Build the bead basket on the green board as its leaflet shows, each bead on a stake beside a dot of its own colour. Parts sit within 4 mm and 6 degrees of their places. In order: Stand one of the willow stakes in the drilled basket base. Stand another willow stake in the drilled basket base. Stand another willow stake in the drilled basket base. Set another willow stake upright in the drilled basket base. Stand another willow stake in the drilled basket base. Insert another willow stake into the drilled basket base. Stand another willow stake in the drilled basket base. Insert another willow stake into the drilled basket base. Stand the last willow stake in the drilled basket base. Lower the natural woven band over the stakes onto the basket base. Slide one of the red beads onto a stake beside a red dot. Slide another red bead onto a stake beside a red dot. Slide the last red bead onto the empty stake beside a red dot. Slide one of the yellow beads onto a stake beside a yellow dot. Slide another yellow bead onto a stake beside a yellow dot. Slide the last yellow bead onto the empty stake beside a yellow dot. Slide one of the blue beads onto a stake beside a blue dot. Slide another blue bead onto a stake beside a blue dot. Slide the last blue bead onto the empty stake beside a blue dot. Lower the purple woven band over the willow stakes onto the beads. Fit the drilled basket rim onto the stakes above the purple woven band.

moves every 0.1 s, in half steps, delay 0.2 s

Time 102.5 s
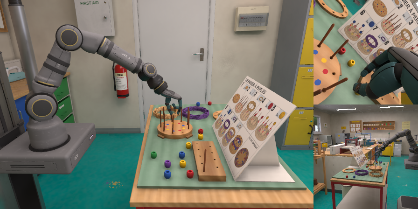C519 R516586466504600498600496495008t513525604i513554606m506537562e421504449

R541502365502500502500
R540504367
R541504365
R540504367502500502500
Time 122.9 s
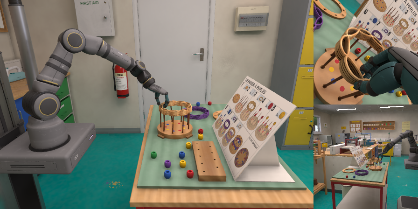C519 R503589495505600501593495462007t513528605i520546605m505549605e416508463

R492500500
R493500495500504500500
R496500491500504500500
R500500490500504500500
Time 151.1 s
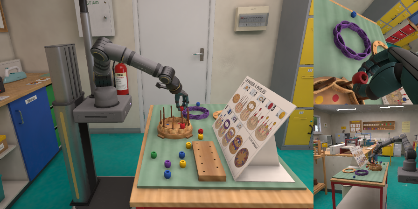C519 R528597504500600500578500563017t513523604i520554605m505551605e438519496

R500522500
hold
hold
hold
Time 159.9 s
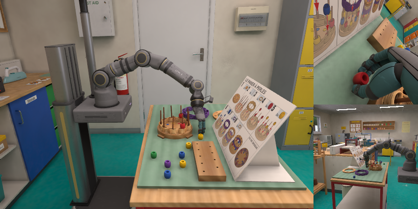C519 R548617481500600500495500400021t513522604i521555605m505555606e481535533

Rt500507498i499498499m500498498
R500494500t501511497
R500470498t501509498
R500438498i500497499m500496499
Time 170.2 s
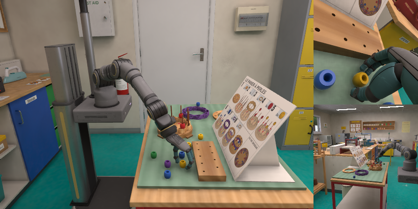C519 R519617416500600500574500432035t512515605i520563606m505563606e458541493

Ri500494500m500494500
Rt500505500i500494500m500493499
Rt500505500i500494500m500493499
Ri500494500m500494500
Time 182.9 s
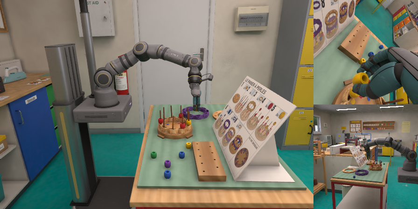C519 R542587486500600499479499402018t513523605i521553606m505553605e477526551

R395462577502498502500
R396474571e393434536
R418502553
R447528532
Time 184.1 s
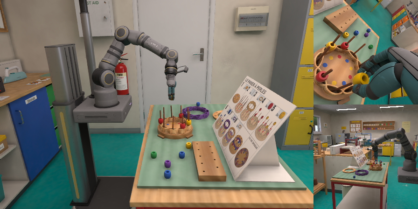C519 R516582507499600500481499402018t512522605i520552606m505553605e452506565

R490534488
R492536490
R495534495
R500530498
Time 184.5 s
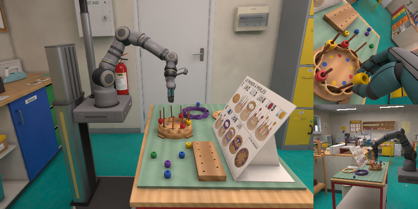C519 R515585506499600500480499402018t512522605i520553606m505553605e453507565

R502538500
R506554503
R505568505
R507576507
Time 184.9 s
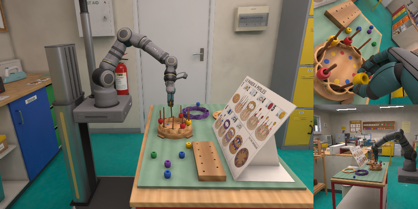C519 R514591506499600500480499402018t512522605i520553606m505553605e455509566

R505568505
R504552503
R502532500
hold
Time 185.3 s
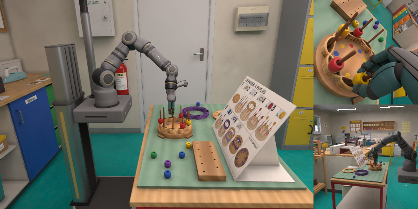C519 R515602507499600499480499402018t512522605i520553606m505553605e461514568

hold
hold
hold
Rt501504499i500497499
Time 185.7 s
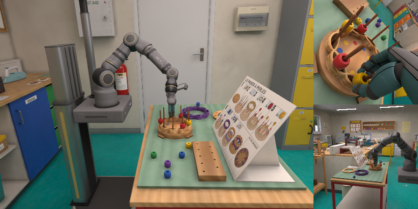C519 R516605507499600500480499402018t512522605i520553606m505553605e463516568

Rt499500500i500499500m500499500
Rt500499500i500501500m500501500
Rt500498500i500502500m500502500
Rt500498500i500503500m500503500
Rt500497500i500503500m500504500
Rt501494500i499509500m500508500
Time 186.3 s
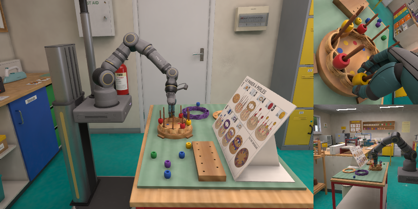C519 R516605507499600500480499402021t512520605i520554606m505554606e463515568

Rt501496500i500507500
Rt501498500
hold
hold
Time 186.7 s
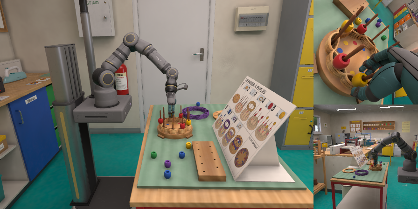C519 R516605507499600500480499402033t512516605i520561606m505561606e463515568

hold
R500484498
R500456498
R500420498
R500386498
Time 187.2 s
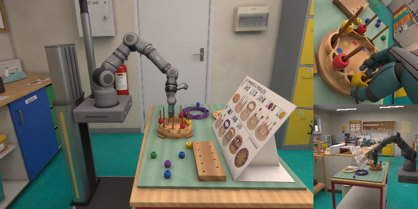C519 R516604507499600500480499402035t513516605i520563606m505563606e462515568

R504382478t500499500i500501500m500501500
R513400443
R523438405500502500500
R531474374
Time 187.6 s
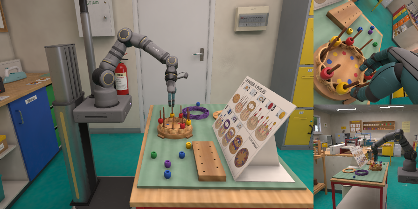C519 R516587506500600500481500402035t513515605i520563606m505563606e456509566

R534500360
R535514354
R535518352500502498500
R535520352
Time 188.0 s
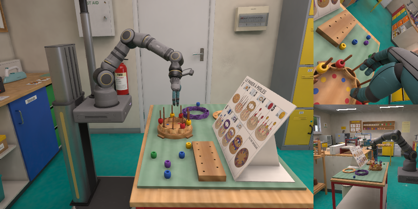C519 R521583487499600500480500402036t512515605i520564606m505564606e461510558

R535528354
R534540360
R529566381498502498500
R521598412
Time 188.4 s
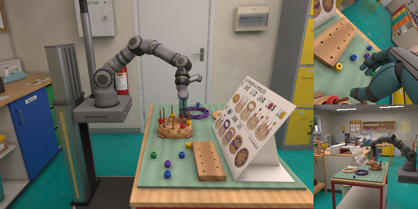C519 R526586463499600500479500402036t512515605i520564606m505564606e473519544

R514616448
R507610475
R504582491
R500548498
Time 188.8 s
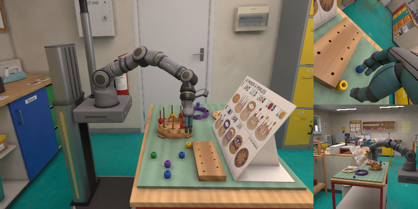C519 R529600449499600500478500403036t512515605i520564606m505564606e479532531

hold
hold
hold
hold
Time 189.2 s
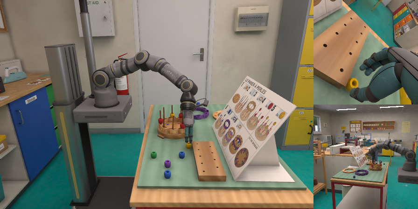C519 R530609449500600500478500403036t512515605i520564606m505564606e481538529

R498520500
R496540497
R496550499502500502500
R496542497
R498526500
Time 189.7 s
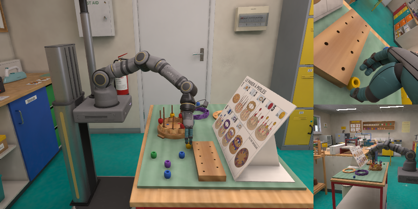C519 R529611449500600500478500403036t512515605i520564606m505564606e482539529

hold
hold
Rt500504500i500495500m500496500
R500500500t500506500i500493500m500494500
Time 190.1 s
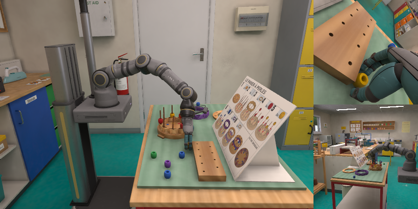C519 R529617449499600500478500403036t512515605i520564606m505564606e482542528

Ri500493500
Rt500505500i500492500m500494500
Rt500505500i500492500m500494500
Rt500505500i500492500m500494500
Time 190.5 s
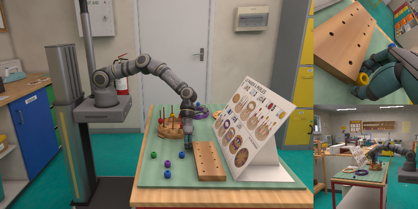C519 R529617449499600500478500403026t513520605i520558606m505559606e482542528

Rt500502500i499492499m500494499
Rt500504499i499496499m500498499
Rt501509497i499496498m500497498
Rt501511497
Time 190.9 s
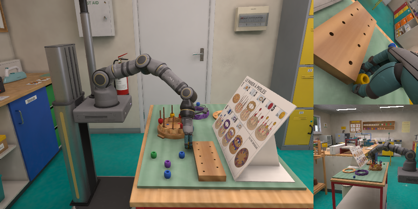C519 R529617449499600500478500403018t512522605i521550607m505553606e482542528

R500494500t501512497i499495498m500496498
R500470500t501510498m500495499
R500440500i499494498
R497402504
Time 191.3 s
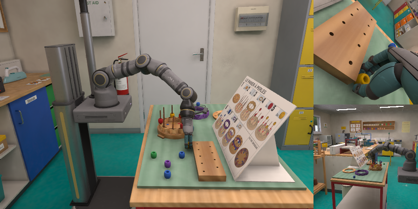C519 R529617449499600500478500403017t513523604i521550606m505554605e482542528

R489378512500504500500
R471374535500512500500
R450386559500522500500
R430412584500530500500
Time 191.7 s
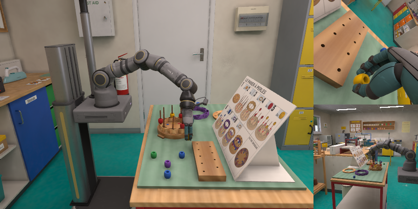C519 R529604449499600500478500403016t512523605i521550606m506553606e480535530

R417436600500536500500
R410452607500540502500
R409462609502540502500
R420468594502536502500
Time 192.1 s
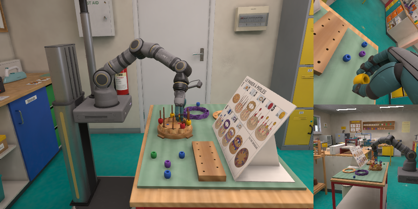C519 R519588460500600500464500407016t512523605i521550606m506553606e474521541

R436476577502530502500
R458484547
hold
R493498507
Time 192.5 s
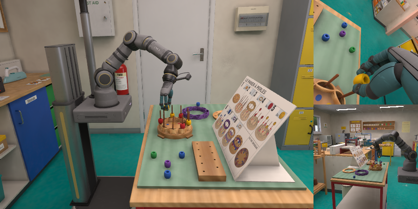C519 R506582476501600500447500415016t512523605i521550606m506553606e465512553

hold
hold
hold
R504516493
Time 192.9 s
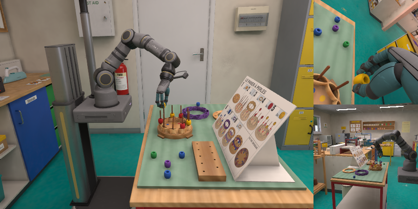C519 R504582479500600500443500418016t512523605i521550606m506553606e463511555

R504530489
R505538487
R504536493
R501532496
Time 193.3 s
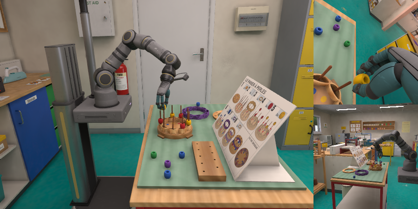C519 R504584478499600500443500418016t512523605i521550606m506553606e464512554

R500532500t502510498m500494498
R500546502
R499560504
R499572506
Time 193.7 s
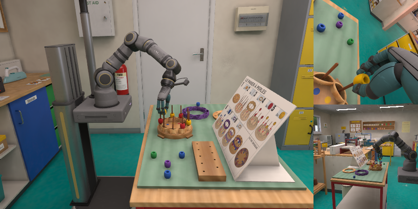C519 R504590478499600500443500418016t513523605i521550606m506553606e467514554

R498574508
R497560506
R497542504
R498522500
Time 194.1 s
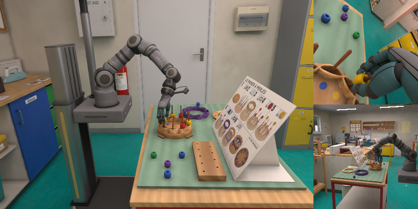C519 R504601479499600500443500418016t513522605i521550606m506553606e470518554

R500510500
hold
hold
hold
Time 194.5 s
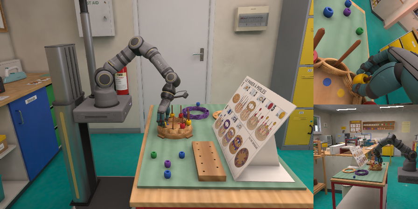C519 R504605479499600500443500418016t513522605i521550606m506553606e472520554

hold
hold
Rt501508498i499497499m499496498
Rt500503500i500499500m500499500
Rt500499500i500501500m500501500
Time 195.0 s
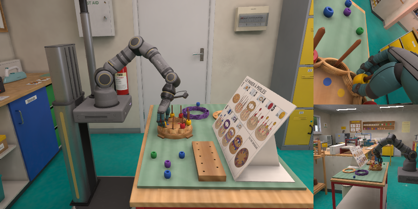C519 R504605479499600500443500418016t513522605i521550606m506553606e472520554

Rt500499500i500501500
Rt500498500i500502500m500502500
Rt500498500i500503500m500503500
Rt500495500i500507500m500506500
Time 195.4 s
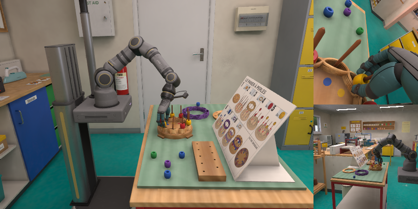C519 R504605479499600500443500418019t513521605i521551606m506554606e472520554

Rt500494499i499511499m500508499
Rt500497499
Ri499505500
Rm500501500
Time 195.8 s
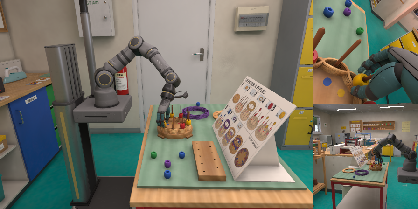C519 R504605479499600500443500418029t513517605i521558606m506560606e472520554

hold
R500496498
R500474498
R500446498
R502408500
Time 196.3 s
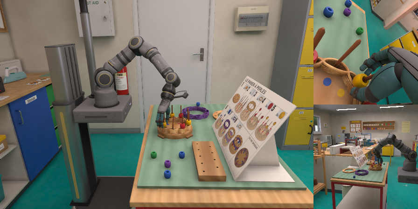C519 R504605479499600500443500418034t513516604i520563606m506563605e472520554

R501388496t500499501i500501500m500501500
R500394469500490500500
R500422437500480500500t500499500
R501468402500468500500
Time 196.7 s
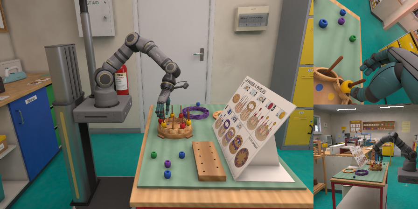C519 R504591479500600500443500418035t513515605i520563606m506563605e468515555

R503510382500462500500
R501536372500458500500
R501546368500456500500
R500548365498454500500
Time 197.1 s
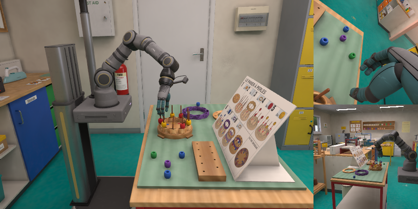C519 R504586464500600501458500409037t513515604i520563606m506564605e466513548

R502550366498454498500
R500550365498454498500
R500550365498456498500
R500550365498456498500
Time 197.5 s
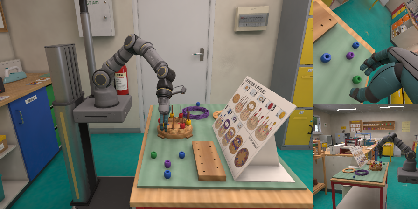C519 R504593443499600501482500402037t513515604i520563606m506564605e469517534

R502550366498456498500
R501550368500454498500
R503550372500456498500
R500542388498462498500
